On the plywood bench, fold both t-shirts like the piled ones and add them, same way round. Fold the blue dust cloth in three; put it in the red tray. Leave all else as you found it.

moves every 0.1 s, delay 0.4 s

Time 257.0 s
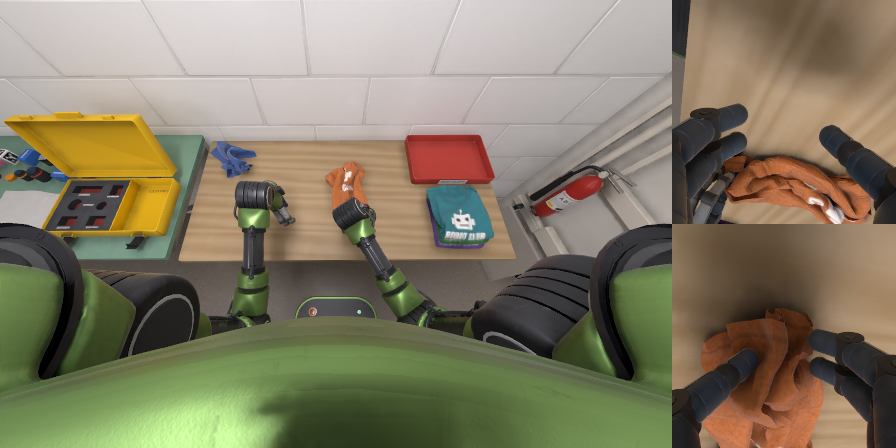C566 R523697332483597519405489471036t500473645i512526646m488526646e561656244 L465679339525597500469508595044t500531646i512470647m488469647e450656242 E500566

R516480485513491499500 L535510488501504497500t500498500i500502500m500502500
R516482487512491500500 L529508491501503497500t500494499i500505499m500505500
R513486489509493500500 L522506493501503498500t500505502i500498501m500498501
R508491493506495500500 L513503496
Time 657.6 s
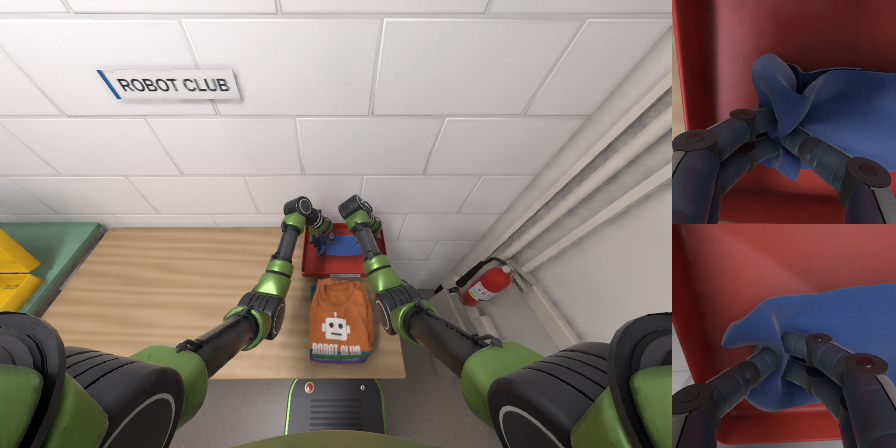C552 R539700377500600502400500498000t500488645i512506646m488505646e546644292 L493700377500600502600500501000t500505644i512490647m488491646e459647290 E500552

R500507499
hold
hold
hold
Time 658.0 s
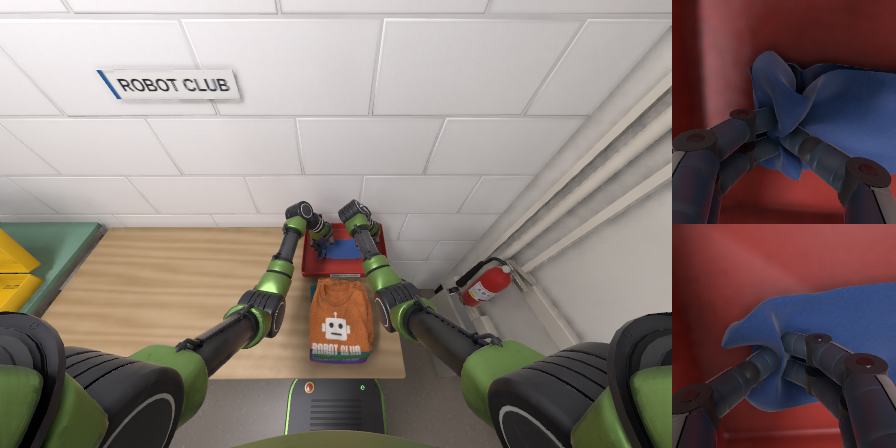C552 R539707377500600500400500499000t500488645i512506646m488505646e545642293 L493707377500600500600500501000t500505644i512490647m488491646e459646292 E500552

hold
hold
L500501499
hold
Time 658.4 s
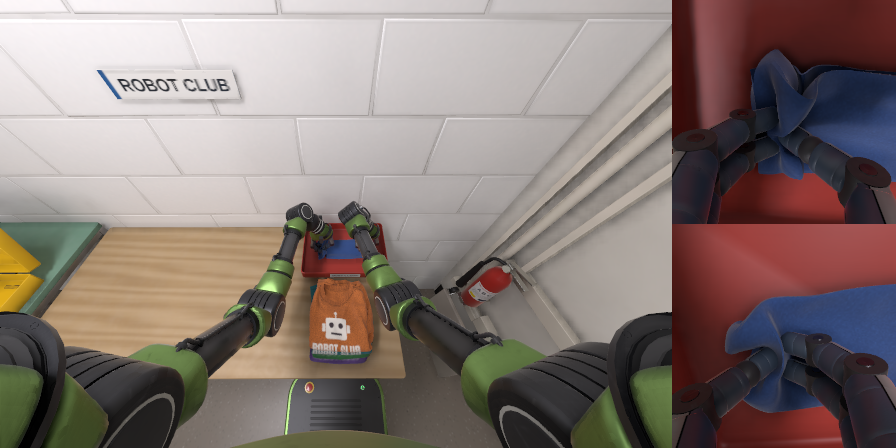C552 R539708377500600500400500499000t500488645i512506646m488505646e545642294 L493708377500600500600500501000t500505644i512490647m488491646e459646292 E500552

R501500499
L500500499
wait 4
Rt500517492i500488495m500488494 Lt500487493i500513494m500511495
Rt500508496i500497498m500498498 Lt500497497i500505497m500503498
Rt500494499i500512500m500512500 Lt500513500i500492499m500491500
Rt500486500i500519500m500520500 Lt500521502i500485500m500484501
Rt500484501i500519501m500520501 Lt500521502i500484500m500483501
Rt500489501i500512501m500512501 Lt500513501i500490501m500490501
Rt500496500i500505500m500505500 Lt500504500
